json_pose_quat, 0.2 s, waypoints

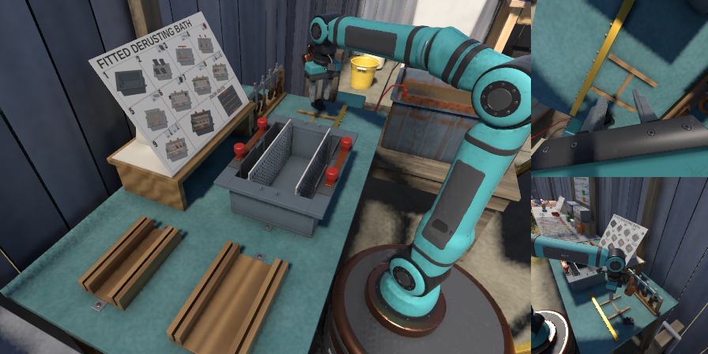R 547 -237 112, 0 1 -100, 62 79 0, 46. Base. Camera 165 759 639, 39 -65 -65, -86 -52 0
{"arm": {"position": [0.547, -0.237, 0.112], "rotation": [0.001, -0.325, -0.946, -0.003], "gripper": 0.046}, "base": [0.000, 0.000, 0.000]}

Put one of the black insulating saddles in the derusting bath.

{"arm": {"position": [0.587, -0.347, 0.074], "rotation": [-0.002, -0.211, -0.977, -0.001], "gripper": 0.045}}
